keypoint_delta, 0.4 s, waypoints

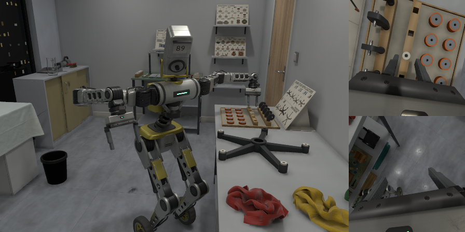R -199 451 1024, 23 93 -29, -79 0 -62, 110. L 580 535 1924, -5 91 -42, -99 0 13, 44. Base. Camera 634, 0 31 95, 100 0 0

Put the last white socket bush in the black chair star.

R500500500 L499544485499499501499499500 B500500500
